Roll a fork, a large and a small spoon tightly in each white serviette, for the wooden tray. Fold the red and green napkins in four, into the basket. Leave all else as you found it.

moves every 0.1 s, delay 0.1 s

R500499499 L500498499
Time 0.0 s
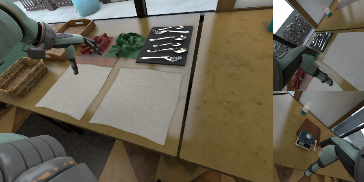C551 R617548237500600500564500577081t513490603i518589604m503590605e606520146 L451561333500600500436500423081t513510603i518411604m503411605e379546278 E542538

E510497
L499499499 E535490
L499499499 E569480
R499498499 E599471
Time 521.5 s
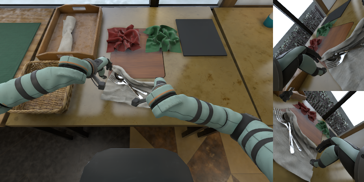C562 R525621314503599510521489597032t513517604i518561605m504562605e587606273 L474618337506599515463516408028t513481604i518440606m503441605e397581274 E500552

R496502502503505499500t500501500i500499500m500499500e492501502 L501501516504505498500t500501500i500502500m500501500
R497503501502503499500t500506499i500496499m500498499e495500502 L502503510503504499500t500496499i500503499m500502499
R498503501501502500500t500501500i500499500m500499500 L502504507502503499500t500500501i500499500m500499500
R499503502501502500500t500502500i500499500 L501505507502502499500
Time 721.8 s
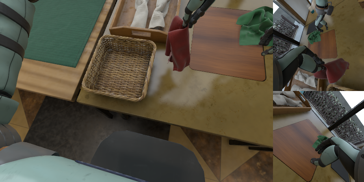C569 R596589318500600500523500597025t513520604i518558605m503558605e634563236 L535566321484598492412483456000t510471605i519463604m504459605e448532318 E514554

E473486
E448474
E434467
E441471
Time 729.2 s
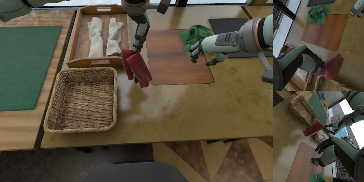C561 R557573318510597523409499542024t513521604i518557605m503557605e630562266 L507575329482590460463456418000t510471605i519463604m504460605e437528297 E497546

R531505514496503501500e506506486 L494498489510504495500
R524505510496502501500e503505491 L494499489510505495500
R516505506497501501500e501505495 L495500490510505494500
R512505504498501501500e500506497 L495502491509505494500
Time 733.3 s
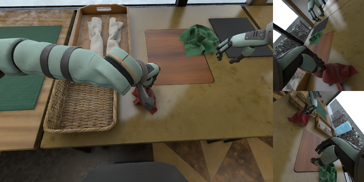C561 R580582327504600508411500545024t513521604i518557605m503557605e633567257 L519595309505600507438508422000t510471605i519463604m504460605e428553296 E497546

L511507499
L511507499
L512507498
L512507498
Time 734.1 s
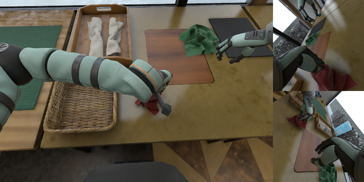C561 R580582327504600508411500545024t513521604i518557605m503557605e633567257 L530602309505600507438508422000t510471605i519463604m504460605e438559297 E497546

L511507499
L510506499
L510505499
L511505499
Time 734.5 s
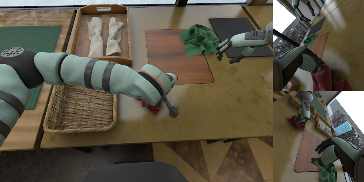C561 R580582327504600508411500545024t513521604i518557605m503557605e633567257 L535606309505600507438508422000t510471605i519463604m504460605e443562297 E497546

L511505500
L510505500
L510505499
L510505499
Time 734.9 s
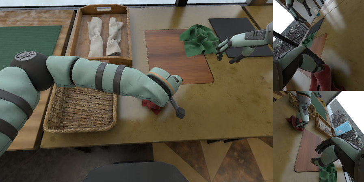C561 R580582327504600508411500545024t513521604i518557605m503557605e633567257 L540609310505600507438508422000t510471605i519463604m504460605e448564296 E497546

L505503499
L501500499
hold
hold
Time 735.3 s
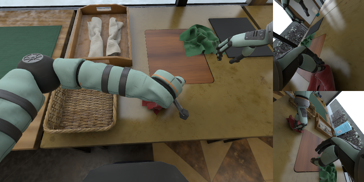C561 R580582327504600508411500545024t513521604i518557605m503557605e633567258 L542610310505600507438509422000t510471605i519463604m504460605e450565296 E497546

hold
hold
L503502499
L506506499
L507508499
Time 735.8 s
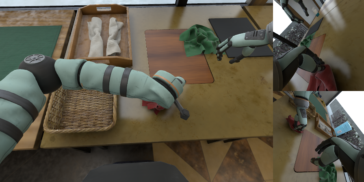C561 R580582327504600508411500545024t513521604i518557605m503557605e633567258 L543612310505600507438508422000t510471605i519463604m504460605e451566296 E497546

L507508499
L504504500
hold
hold
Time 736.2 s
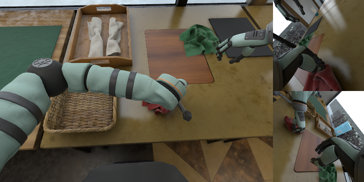C561 R580582327504600508411500545024t513521604i518557605m503557605e633567258 L545614310505600507438509422000t510471605i519463604m504460605e454567295 E497546

hold
Lt504485495i498504498m500503498
Lt503494498i499495501m499494500
Lt503505499i500484502m500488500
Lt503509500i500479502m500484501
Lt503511500i499480499m500486500
Lt501507500i499489499m500492500
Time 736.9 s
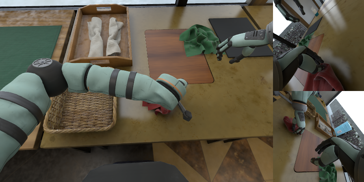C561 R580582327504600508411500545024t513521604i518557605m503557605e633567258 L545614310505600507438509422016t512476604i518448606m504447605e453567295 E497546

L499499499500501500500i500496500
hold
hold
hold
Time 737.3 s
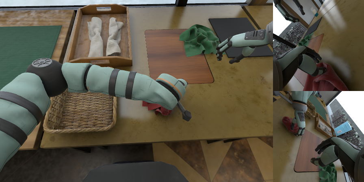C561 R580582327504600508411500545024t513521604i518557605m503557605e633567258 L545614310505600507438508422027t513480604i518441605m504441605e453567295 E497546

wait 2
L500492499
L500486499
L500484499
L500484500500499500500
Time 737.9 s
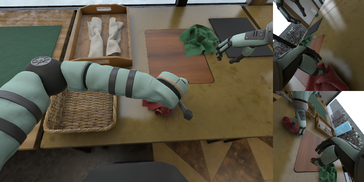C561 R580582327504600508411500545024t513521604i518557605m503557605e633567257 L545611310505600507438508422027t513480604i518441605m504441605e453565296 E497546

L501484500
L499483500
L490480501501501499500
L481477504501502499500
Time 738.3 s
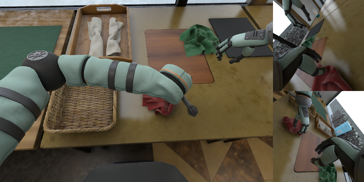C561 R580582327504600508411500545024t513521604i518557605m503557605e633567257 L545604311505600507438509422027t513480604i518441605m504441605e452561297 E497546

L478476505500502500500
L478477505500502501500
L478476505500502500500
L477476505500502500500
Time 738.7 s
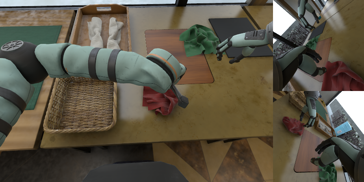C561 R580582327504600508411500545024t513521604i518557605m503557605e633567257 L536594313506600507436509424027t513480604i518441605m504441605e442555298 E497546

L474480509500503500500
L471483513500503500500
L470484514500503500500
L470485514499503500500
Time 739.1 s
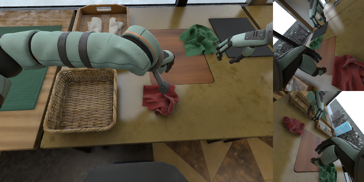C561 R580582327504600508411500545024t513521604i518557605m503557605e633567257 L524586318507600507433510427027t513480604i518441605m504441605e429550296 E497546

L470485514
L471484515500502501500
L471484515500503501500
L472486513500503500500
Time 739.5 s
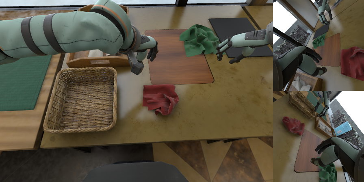C561 R580582327504600508411500545024t513521604i518557605m503557605e633567257 L512580325506600506430509430027t513480604i518441605m504441605e418547293 E497546

L482491507
L494496502
hold
hold
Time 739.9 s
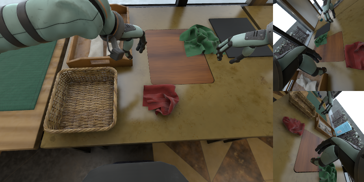C561 R580582327504600508411500545024t513521604i518557605m503557605e633567257 L506577327507600506428509431027t513480604i518441605m504441605e415546291 E497546

hold
hold
Rt500499500i500502501
Rt500492501i499510502m500493495
Rt500482502i498519502m501484481
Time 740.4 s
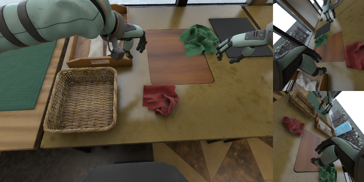C561 R580582327504600508411500545025t513521604i518559605m503557605e633567257 L506577327507600506428509431027t513480604i518441605m504441605e415546291 E497546

Rt500474500i496526499m501480467
Rt500478498i496520497m501487466
Rt500484497i498513497m500497479
Ri498505498m501499491
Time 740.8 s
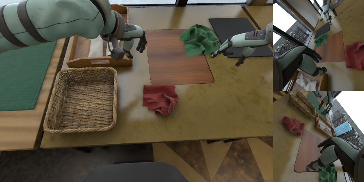C561 R580582327504600508411500545053t513496605i514585605m505537570e633567257 L506577327507600506428509431027t513480604i518441605m504441605e414546291 E497546

Rm500500495
hold
Rm500500498
R494500496500498500500t500505501i500494501
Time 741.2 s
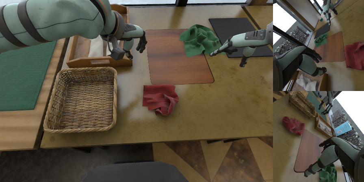C561 R580582327504600508411500545060t513490603i513587605m505537563e633567257 L506577327507600506428509431027t513480604i518441605m504441605e414546291 E497546

R484502491499496500500t500511501i500489500
R477504487498496501500t500513501i500489500e495507506
R476505487498496501500t500513500i500493499e494509506
R476505487499495501500t500512500i500492499
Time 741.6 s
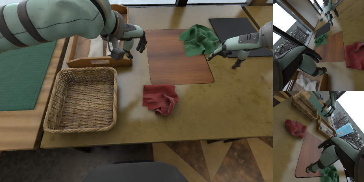C561 R573584324503600506408500540042t513501605i513574606m505537563e632569259 L506577327506600506428509431027t513480604i518441605m504441605e414546291 E497546

R476504486499495501500t500512500i500488500
R476505486498495501500t500512500i500488500
R476505487498495501500t500510500i500490500
R476505487499495500500t500508500i500495500
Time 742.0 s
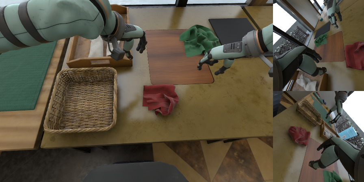C561 R563587318502600504406500533022t513515605i513562605m505537563e630571261 L506577328506600506428509431027t513480604i518441605m504441605e415546291 E497546

R477505486499495500500t500499500i500497500
R477504486498495501500t500504499i501492499m500500498e490510510
R476504487498495501500t500499500i500499500m501500500
R476505487498495501500t500506499i500496499m500500499
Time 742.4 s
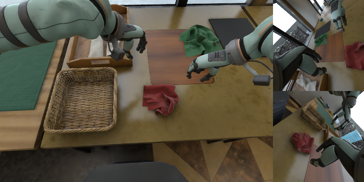C561 R553590312501600502403500526014t513519604i513556605m505537562e626574265 L506577328506600506428509431027t513480604i518441605m504441605e415546291 E497546

R476505487498495501500t500501500i499502500m500500501
R478505488499495501500
R480508489500495501500
R481509490500495500500
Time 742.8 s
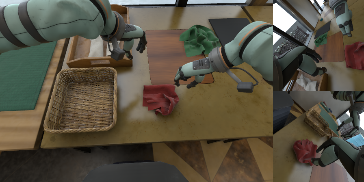C561 R543593307500600500402500518013t513521604i513557605m505537562e622578269 L506577328507600506428509431027t513480604i518441605m504441605e415546291 E497546

R483509491500495500500
R483510491500496500500e487515505
R482510491500496500500
R482509491500495500500
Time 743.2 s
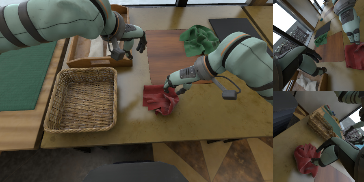C561 R536598303500600500401500511013t513521604i513557605m505537562e617583271 L506577328507600506428509431027t513480604i518441605m504441605e415546291 E497546

R483509491500495500500
R483510491500496500500
R482510491500496501500
R486509492500497501500
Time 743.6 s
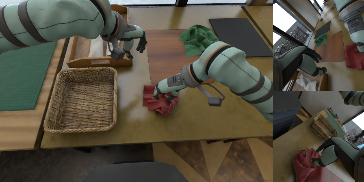C561 R528603300500600500400500504013t513521604i513557605m505537562e611587273 L506577328507600506428509431027t513480604i518441605m504441605e415546291 E497546

R492508495500498500500
R496508497
R498508498e495510494
R498508498
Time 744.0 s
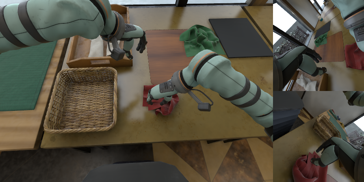C561 R525608298500600499400500502013t513521604i513557605m505537562e609591272 L506577328507600506428509431027t513480604i518441605m504441605e415546291 E497546

R498508497
R498506498
hold
hold
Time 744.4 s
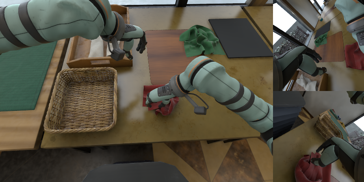C561 R524611298500600499400500502013t513521604i513557605m505537562e608593270 L506578328507600506428509431027t513480604i518441605m504441605e415546291 E497546

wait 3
R501498499
hold
R500499499
hold
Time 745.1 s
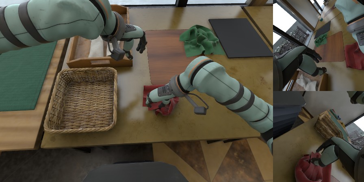C561 R524611297500600499400500502013t513521604i513557605m505537562e608593270 L506578328507600506428509431027t513480604i518441605m504441605e415546291 E497546

hold
R500501500501496500500t500502500i500499500
R500505500501492501500t500503500i500497500
R500506500500490501500t500501500i500499500
R501506500500491501500t500503500i500497500
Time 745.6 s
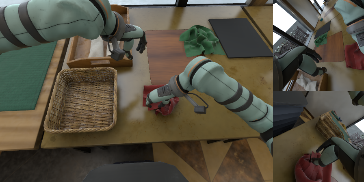C561 R524613298499600500400499494011t513523604i513556605m505537562e608594270 L506578328507600506428509431027t513480604i518441605m504441605e415546291 E497546

R501504500500494501500t500508498i501492498m500500498
R500503500t500501500i500498500m500500499
R499503499t500498501i500503501m500500501
R499503499m500500501
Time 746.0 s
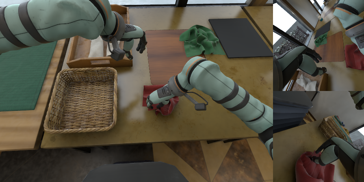C561 R524616298498600500401498487005t513527604i513552605m505537561e607595269 L506577328507600506428509431027t513480604i518441605m504441605e415546291 E497546

R500503499
R500503499t500499500
hold
Rt500499500
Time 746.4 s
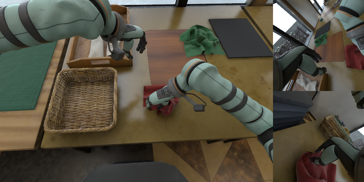C561 R524617298498600500401498487010t513524604i513556606m505537562e607596269 L506577328507600506428509431027t513480604i518441605m504441605e415546291 E497546

hold
hold
Rt500499500
R500500499
R500501499
hold
Rt500498500
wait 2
Rt500503501i500494500
hold
Ri500493500
